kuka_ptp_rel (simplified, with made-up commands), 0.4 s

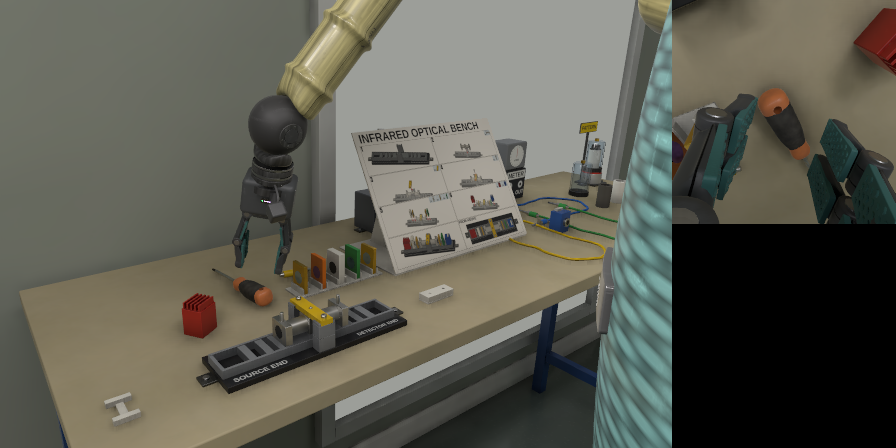R joints 135 38 11 115 88 34 -54, 700 -388 100, 25 -10 -96, 88 44 18, 52. Torso joints 777. Camera 213 299 433, 43 -85 -32, -89 -45 0

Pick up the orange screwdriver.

PTP_REL {A1 -1.89, A2 -1.62, A3 -0.83, A4 -2.97, A5 -1.86, A6 -2.03, A7 -32.43}
